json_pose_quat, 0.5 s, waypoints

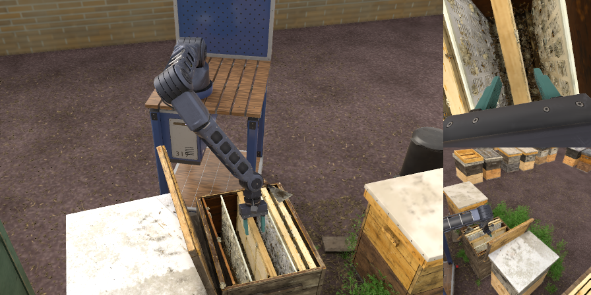R 749 316 203, 33 15 -93, 40 -92 0, 60. Camera 1926 391 1499, -79 -14 -59, -18 98 0
{"arm": {"position": [0.749, 0.316, 0.203], "rotation": [0.038, -0.962, -0.202, -0.177], "gripper": 0.060}}

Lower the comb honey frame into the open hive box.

{"arm": {"position": [0.746, 0.316, 0.234], "rotation": [0.039, -0.962, -0.201, -0.180]}}
